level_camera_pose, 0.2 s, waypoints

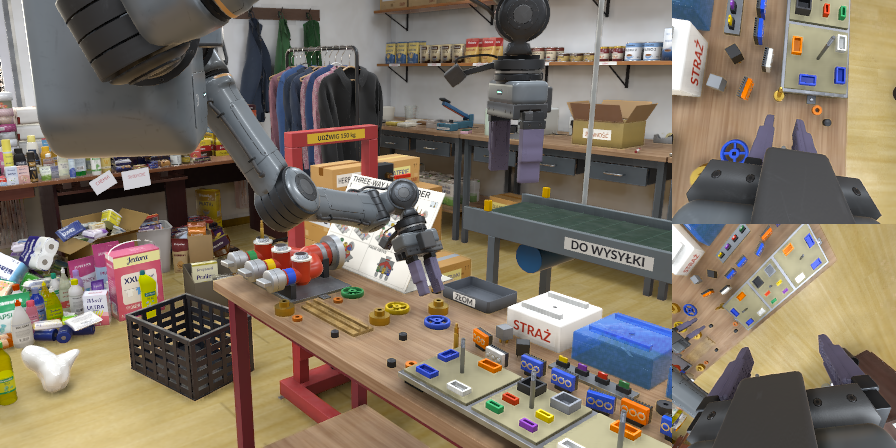R 252 154 888, 0 100 0, 13 0 -99, 94. L 193 471 1244, 26 85 -45, -85 -2 -52, 28. Base. Camera 606, 0 25 97, 100 2 0
R563538472500600500513500401094 L548618561526585455415498448028 B500500500

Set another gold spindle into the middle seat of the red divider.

L555620553527585454413500450028
